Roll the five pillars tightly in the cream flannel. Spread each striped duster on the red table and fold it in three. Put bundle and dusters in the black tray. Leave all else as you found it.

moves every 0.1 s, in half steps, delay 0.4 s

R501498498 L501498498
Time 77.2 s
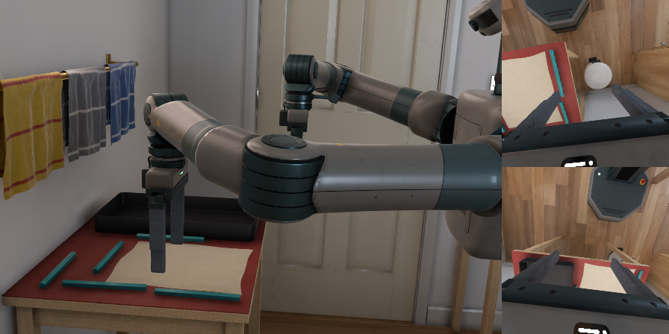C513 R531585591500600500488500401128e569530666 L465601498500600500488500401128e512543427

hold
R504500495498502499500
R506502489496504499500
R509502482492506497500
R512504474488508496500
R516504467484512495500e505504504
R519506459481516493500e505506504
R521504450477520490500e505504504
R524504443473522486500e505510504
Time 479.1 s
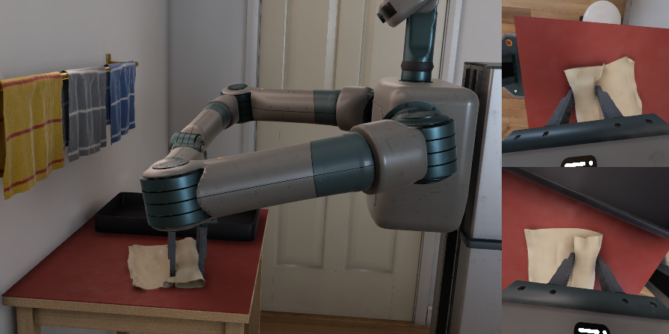C513 R465633580500600500599500512051e496547657 L469633548500600500401500487053e474560464

R501494498500500500505 L503494500500500500505
R503492500 L502492501
R503490500502500501505e498490499 L502490501500500500505
R503484500e498484499 L503484500
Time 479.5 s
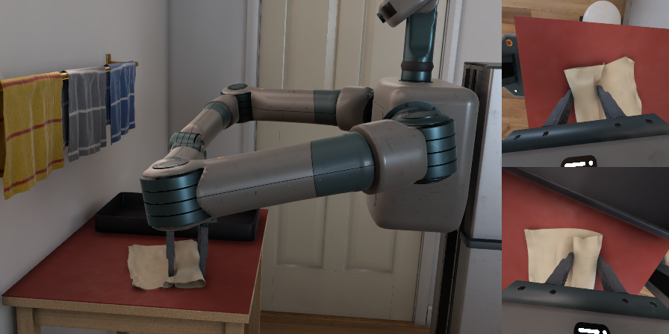C513 R465632580500600500599500512058e496546657 L469632548500600500401500487059e474560464

R503478500500500500503 L503478500500500500503
R503468500 L501468498
R503462500 L501464498
R498458499 L498458499
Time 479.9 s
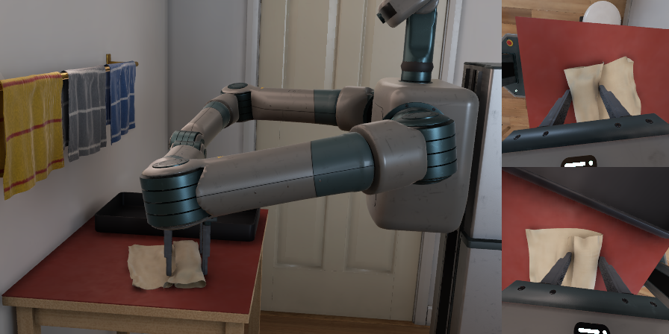C513 R465631580499600500599500512068e496545657 L469631548500600500401500487069e474560464

R494460498500500500495 L494458498500500500495e497470500
R486468499 L487468497
R476480499500500500484 L480480497500500500490
R464488497 L469488494
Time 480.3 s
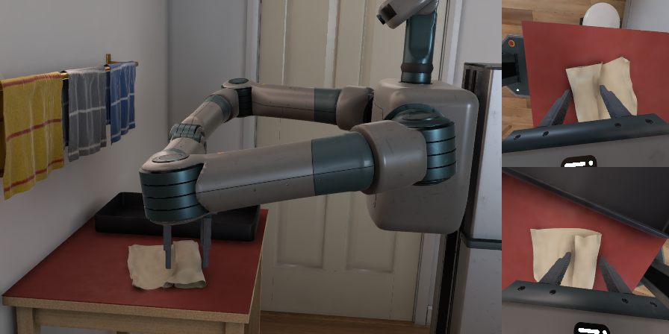C513 R465626580500600500599500512071e496541657 L469626548500600500401500487072e474557463

R452490496500500500490 L459490491500500500490
R445490496 L453490489
R442492496502500501493 L453492489499500502493
R442496493 L452496490499498502500
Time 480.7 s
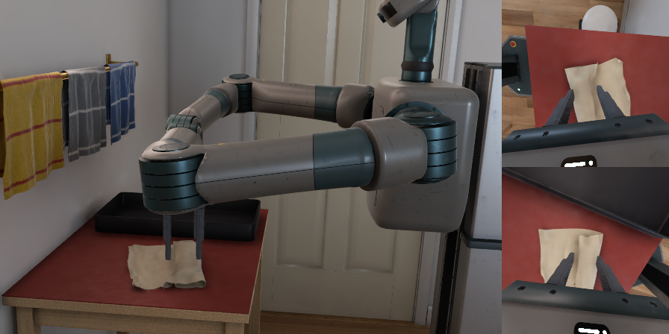C513 R461622580500600500599500512055e496539656 L466622547500600500401500487056e473553463

R443502492500500503493 L452502490500494503493
R443506492 L451506492502492501500
R443510492499500502494 L452510490502492501493
R443512492 L452512493500492500500
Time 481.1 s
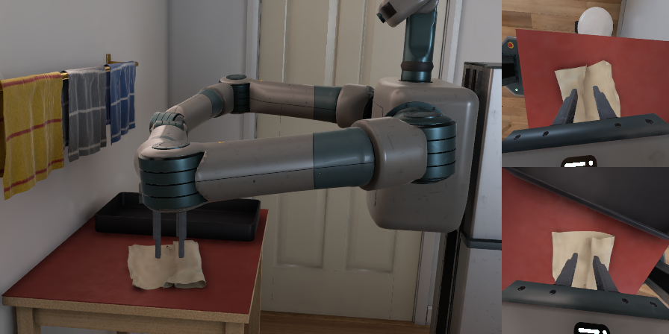C513 R453621579500600500599500512038e494539653 L458621546500600499401500487039e473552463

R445512493500500500497e485514458 L455512493499492502497
R452510493e487510462 L461510495499492502500
R464506495e489506469 L471506495
R480502497500500503500 L482502497502496501500
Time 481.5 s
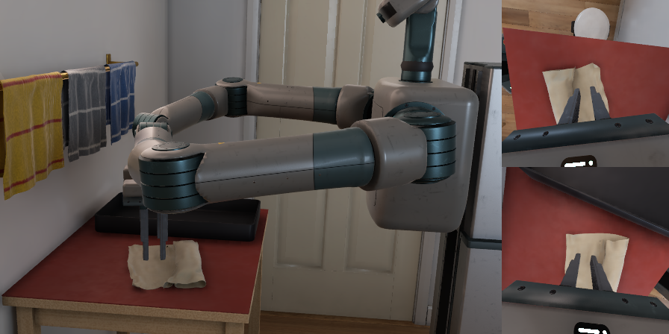C513 R443622578500600500599500512025e492541648 L450622545500600500401500483025e473553463

hold
hold
hold
R502504501 L500506500
